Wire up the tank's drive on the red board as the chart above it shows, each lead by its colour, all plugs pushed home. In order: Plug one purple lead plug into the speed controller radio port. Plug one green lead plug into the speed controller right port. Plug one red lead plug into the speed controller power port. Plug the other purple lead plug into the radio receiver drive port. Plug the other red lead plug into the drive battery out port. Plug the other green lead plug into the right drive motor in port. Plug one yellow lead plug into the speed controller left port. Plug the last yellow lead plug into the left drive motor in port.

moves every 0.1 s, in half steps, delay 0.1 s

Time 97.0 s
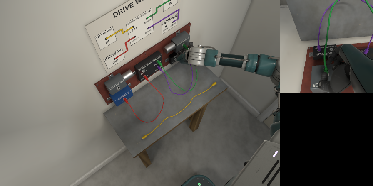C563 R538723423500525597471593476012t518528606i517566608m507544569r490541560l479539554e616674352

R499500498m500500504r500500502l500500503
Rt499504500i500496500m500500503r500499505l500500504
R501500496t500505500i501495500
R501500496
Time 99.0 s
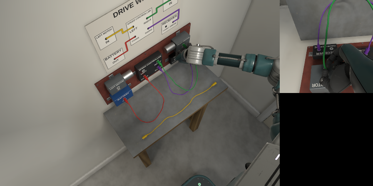C563 R537723424500525597472593476000t519535606i519553608m507544567r491540559l479540554e613675352

Rm500500497r500501498l500501498
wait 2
R494496507m500501498r499501499l500501499
R498498499
R501500496
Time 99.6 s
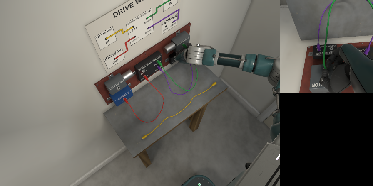C563 R537723424500525597472593476000t519535606i519553608m507544564r490541557l479541552e613675352

R501500496r500501499
Rt500511494i502491493m500500501r500501500
R499498498t499504499i500500497m500500504r500499502l501498502
Rt499496501i499510499m499499509r500499505l501498505
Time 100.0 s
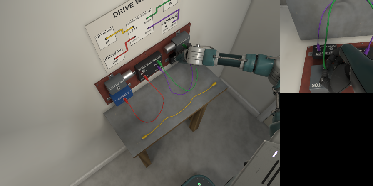C563 R537724424500525597471593476000t519535606i520553608m507545564r490542557l479541552e614675352

Rt498493500i498512500m499500508r500499505l501498507
R494496492t498492501i498512501m500499507l500499506
R490492483t498493501i499505501r500500502
R488486461t500497500m500500502r500500502
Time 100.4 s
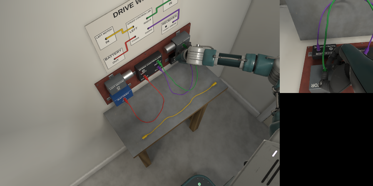C563 R536723423500525597471593476012t517528607i517566607m507543573r490541562l479539559e614675352

R487480434t500500499r500500502
R510488418500506506500t500502500r500500502
R542506412502518517500r500500502
R566524423506532531500t500501500
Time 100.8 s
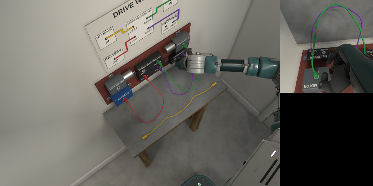C563 R539722407504524597465591478012t517528607i517566608m506544574r490541565l479539559e621675349

R574532441508546541500r500499501
R572540457508552548500
R567544468509552550500e543498472
R561546475509552550500
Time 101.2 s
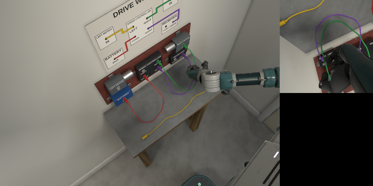C563 R554729398527524593436577498011t517529606i517566608m506544574r490540566l479539559e631675344

R559548481509554552500
R556554484509554552500
R553558489509554550500
R549566495509554550500
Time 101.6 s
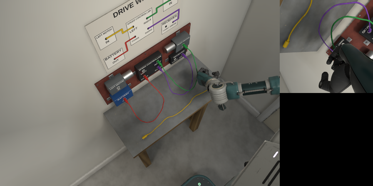C563 R569742394553535577418543537011t517529606i517566608m506544574r490540566l479539559e637678339

R544574499509554550500
R534582503509552550500
R524592511508550548500
R513588514508542539500
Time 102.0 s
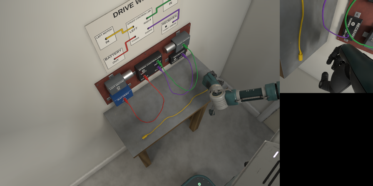C563 R577761395563553557429511569011t517529606i517566608m506544574r490540566l479539559e634687337

R501570513505528528500
R496542507502516515500e479524503
R498516499
R499502498502500501500
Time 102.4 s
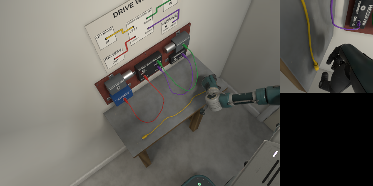C563 R577771397563560549439501579011t517529606i517566608m506544574r490540566l479539559e629694337

hold
hold
R500500500500500500500
R507516512500502500500
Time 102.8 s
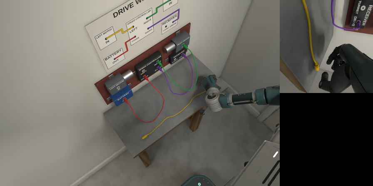C563 R577772397563560549438500579011t517529606i517566608m506544574r490540566l479539559e629694337

R513532522
R510538517500502500500
R505532505
R501516498
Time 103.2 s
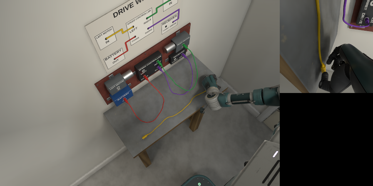C563 R579779401564560548439501580011t517529606i517566608m506544574r490540566l479539559e626698337

hold
hold
Rt501504500i501495500
R501498498
Ri501495500
